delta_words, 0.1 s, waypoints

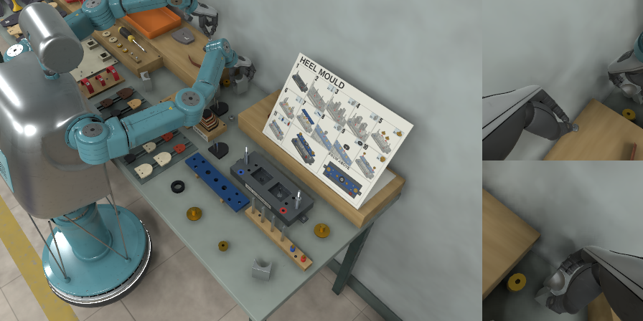R -6 1117 1309, -1 100 -1, 83 1 55, 44, tips 15 15 124, 23 74 126, 6 74 125. L -127 992 1442, 3 100 2, -86 3 -52, 0, tips 15 -39 124, 16 -56 125, 6 -44 69. Base. Camera 1176, 0 78 63, 100 1 0

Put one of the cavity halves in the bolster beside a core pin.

R left 3 up 20 near 6 tipright 1 close 14t502528494i498484497m500488497 L up 1t500496499i501503499m500500500 B500500500
